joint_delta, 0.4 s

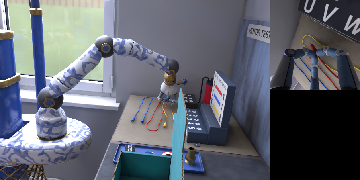R joints -17 39 0 73 34 61 96, 595 290 30, 2 51 -86, -5 -86 -51, 3, tips 0 -8 130, 12 6 132, -8 3 132. Torso joints 335. Base. Camera 530 -1001 496, -9 95 -31, 99 11 6

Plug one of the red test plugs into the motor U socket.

R497490496476493529519497t500502500i495498497m505498497 B500500500
